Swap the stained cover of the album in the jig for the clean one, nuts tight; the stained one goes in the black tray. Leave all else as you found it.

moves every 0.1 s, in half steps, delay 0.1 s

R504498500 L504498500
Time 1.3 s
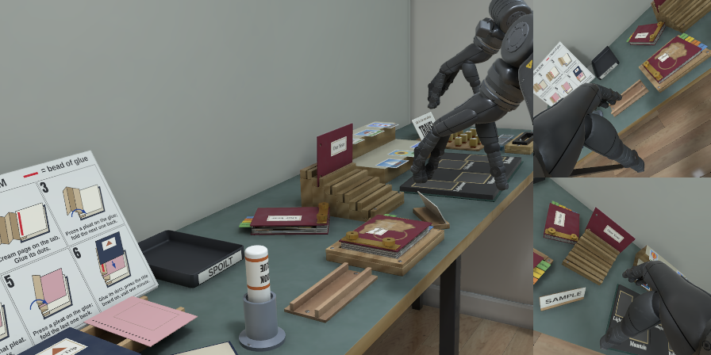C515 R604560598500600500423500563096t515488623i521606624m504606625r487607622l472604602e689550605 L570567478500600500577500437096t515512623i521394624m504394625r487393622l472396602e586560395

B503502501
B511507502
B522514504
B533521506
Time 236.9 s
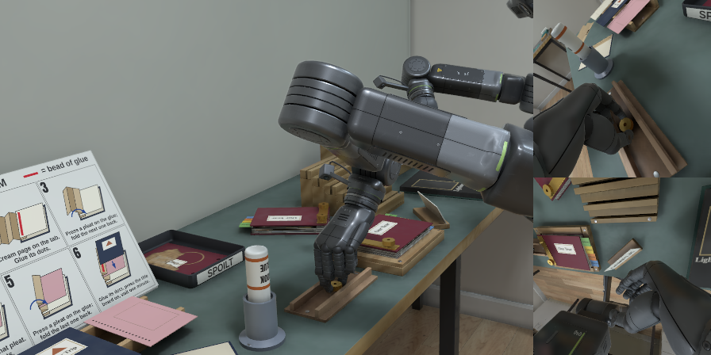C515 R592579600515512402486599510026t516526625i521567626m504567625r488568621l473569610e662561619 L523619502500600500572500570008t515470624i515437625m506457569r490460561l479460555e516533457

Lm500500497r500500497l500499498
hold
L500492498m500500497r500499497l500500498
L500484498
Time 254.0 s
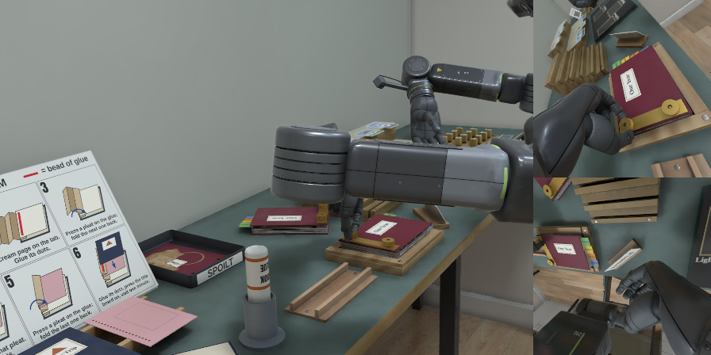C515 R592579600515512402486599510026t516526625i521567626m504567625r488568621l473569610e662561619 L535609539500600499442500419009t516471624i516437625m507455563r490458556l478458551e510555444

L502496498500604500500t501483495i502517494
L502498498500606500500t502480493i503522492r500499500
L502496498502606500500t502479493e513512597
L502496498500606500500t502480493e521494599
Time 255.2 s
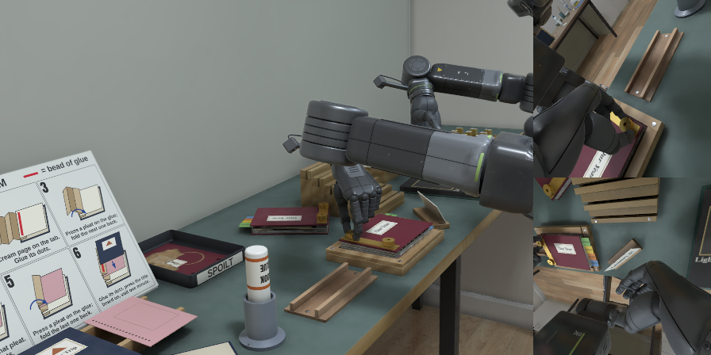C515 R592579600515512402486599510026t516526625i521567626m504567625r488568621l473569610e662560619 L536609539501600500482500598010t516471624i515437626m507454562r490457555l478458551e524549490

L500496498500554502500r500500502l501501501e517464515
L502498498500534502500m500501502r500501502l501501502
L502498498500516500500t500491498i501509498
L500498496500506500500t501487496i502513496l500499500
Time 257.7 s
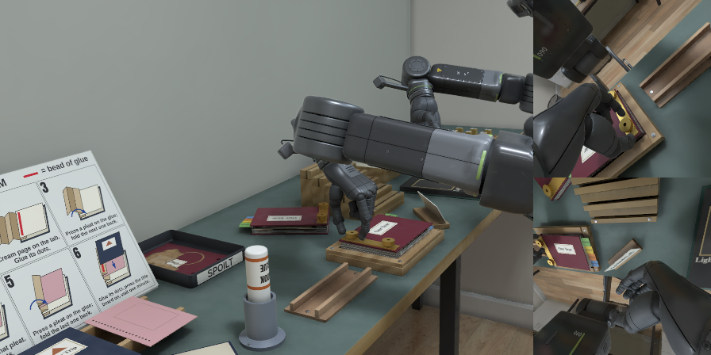C515 R592579600515512402486599510026t516526625i521567626m504567625r488568621l473569610e662560619 L536609539500600500417500556020t515477624i515429626m507456569r490459561l478460555e519547481

L500496498502396500500i500501500r500500502e470494420
L500498496502396500500i500501500r500500502
L502498496502396500500m500500501r500500502l500500502e479484409
L502498496502394500500m500500501r500500502e488474413
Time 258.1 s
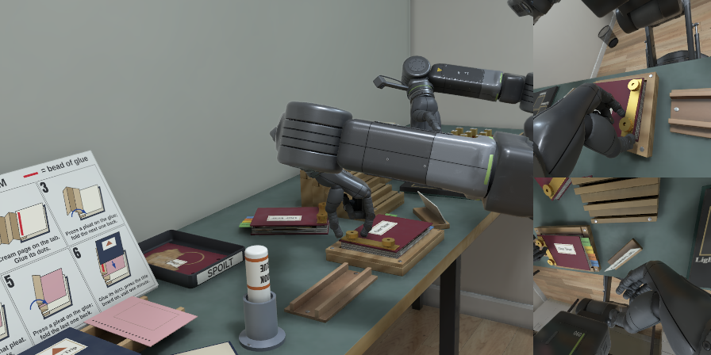C515 R592579600515512402486599510026t516526625i521567626m504567625r488568621l473569610e662560619 L536609539500600500402500480019t515477624i515429626m506456573r490459563l478461559e514545462

L500498498502396500500r500500502e498462418
Re498496500 L502498498502396500500r500500502e509444431
L504496498502398500500
L504498498500400500500r500501501e545390491
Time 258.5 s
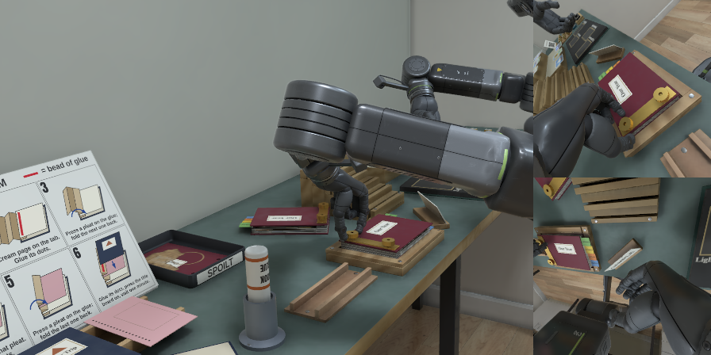C515 R592579600515512402486599510026t516526625i521567626m504567625r488568621l473569610e662560619 L535609539500600500445500417019t515477624i515429626m506456574r490459565l478461560e515533448

L504498500500408500500
L500496498502430502500e582378556
L500496496502456500500e549438533
L500498496502472498500e519478513
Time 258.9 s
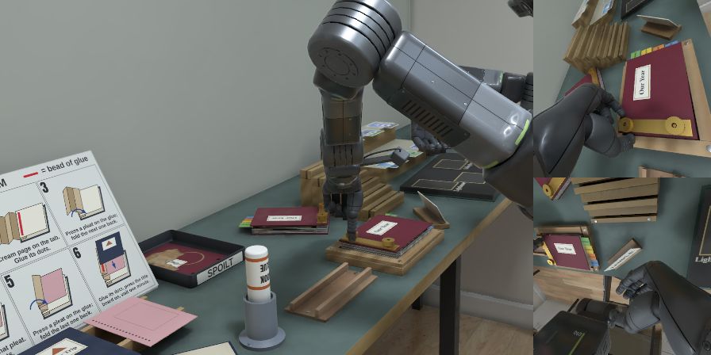C515 R592579600515512402486599510026t516526625i521567626m504567625r488568621l473569610e662560619 L536609539500600500494500400019t515477624i515429626m506456574r490460566l478461560e529510455

L498498496500476500500e509492507
L500498498500476500500e502498504
L504498500500476500500
L504498500500476500500
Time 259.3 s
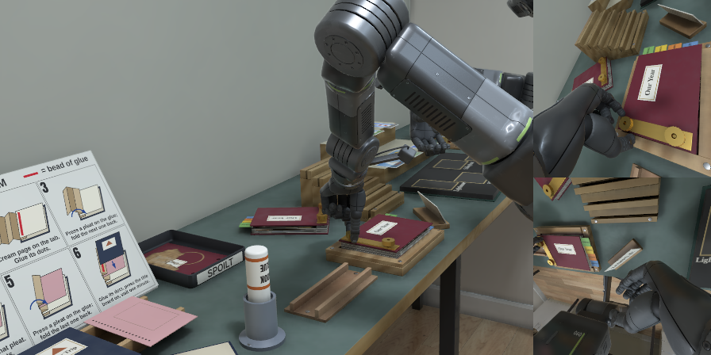C515 R592579600515512402486599510026t516526625i521567626m504567625r488568621l473569610e662560619 L536609538500600500512500401019t515477624i515429626m506456574r490460566l478461560e529510455

L500498498500476500500e475530484
L500498498500474500500
L500498498500450500500
L500498498500422500500
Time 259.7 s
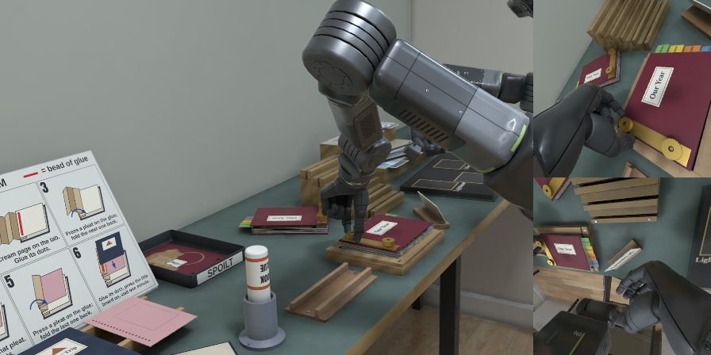C515 R592579600515512402486599510026t516526625i521567626m504567625r488568621l473569610e662560619 L536609538500600499536499407019t515477624i515429626m506456574r490460566l478461560e525515454

L500498500502402500500e496518556
L502498500500396500500
L502498498500396500500
L502498498500396502500e514524587
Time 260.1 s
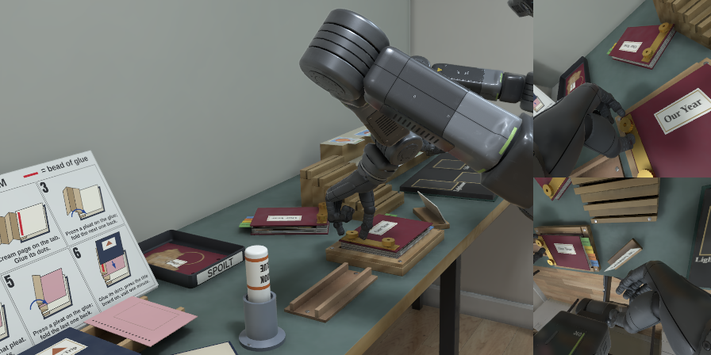C515 R592579600515512402486599510026t516526625i521567626m504567625r488568621l473569610e662560619 L536609539501600501590500457019t515477624i515429626m506456574r490460566l478461560e527518469

L502500496498394500500e492566577
L500500496498394498500e491574571
L500500496498408498500
L502500496498424500500e519512547
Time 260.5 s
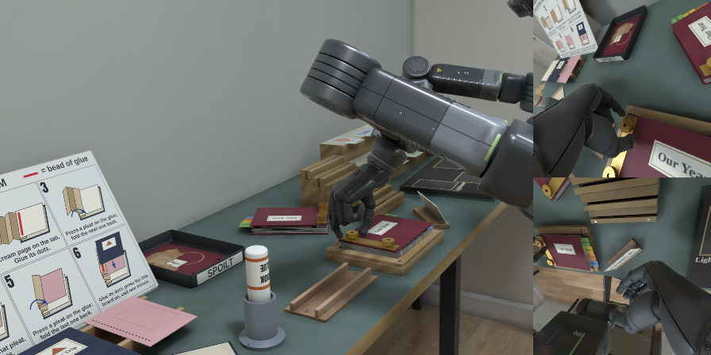C515 R592579600515512402486599510026t516526625i521567626m504567625r488568621l473569610e662560619 L535609539500600500595500531019t515477624i515429626m506456574r490460566l478461560e526529483

L504498496500446500500
L502498498500464500500i500502500
Lt500496500i500506500
L500500496
